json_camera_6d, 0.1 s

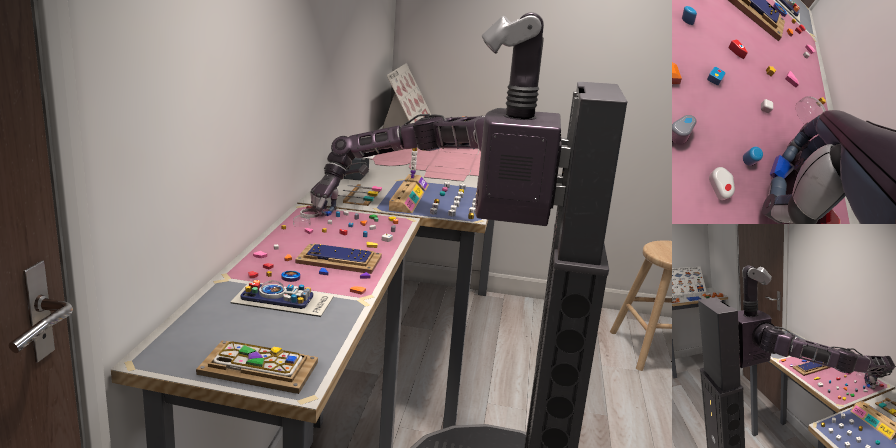R -27 -25 2062, -3 94 34, -58 26 -77, 10, tips 14 23 90, 15 54 91, 5 37 62, -8 34 55, -18 33 49. Base. Camera 1500, 3 -94 -34
{"arm": {"position": [-0.027, -0.025, 2.062], "rotation": [0.816, 0.220, -0.535, -0.578, 0.261, -0.773], "gripper": 0.010, "thumb": [0.014, 0.023, 0.090], "index": [0.015, 0.054, 0.091], "middle": [0.005, 0.037, 0.062], "ring": [-0.008, 0.034, 0.055], "little": [-0.018, 0.033, 0.049]}, "base": [0.000, 0.000, 0.000]}

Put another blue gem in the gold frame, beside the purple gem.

{"arm": {"position": [-0.027, -0.025, 2.062], "rotation": [0.816, 0.220, -0.535, -0.578, 0.261, -0.773], "gripper": 0.008, "thumb": [0.014, 0.024, 0.090], "index": [0.015, 0.051, 0.091], "middle": [0.005, 0.036, 0.061], "ring": [-0.008, 0.034, 0.054], "little": [-0.018, 0.033, 0.049]}, "base": [0.000, 0.000, 0.000]}
